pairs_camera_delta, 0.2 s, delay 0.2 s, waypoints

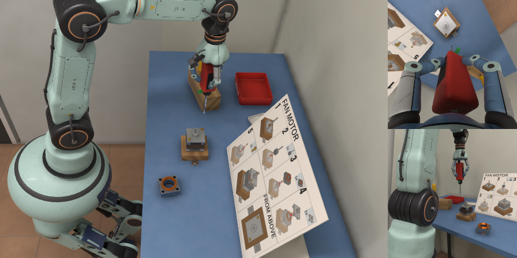R 45 -150 1122, -9 66 75, -33 -72 60, 40, tips 0 -24 145, 25 15 146, -27 14 146. Base. Camera 998, 7 -67 -74

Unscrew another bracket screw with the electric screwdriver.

position x=+11 y=-72 z=+62 rotation rx=-0.3 ry=+0.3 rz=+0.9 grip=-14 thumb thumb_x=+0 thumb_y=+24 thumb_z=-12 index index_x=-32 index_y=-18 index_z=-19 middle middle_x=+34 middle_y=-18 middle_z=-19 | base forward=+0 left=+0 turn_left=+0.0
